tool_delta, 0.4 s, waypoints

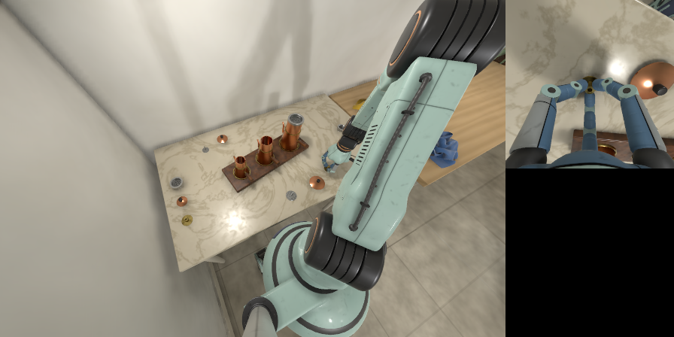R 362 680 416, 0 100 -1, -96 0 -27, 11, tips 0 -12 146, 11 7 146, -13 7 146. Base. Camera 701, 0 86 51, 100 0 0

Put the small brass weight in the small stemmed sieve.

R503535468500500500489t500507496i490494494m511494494 B500500500
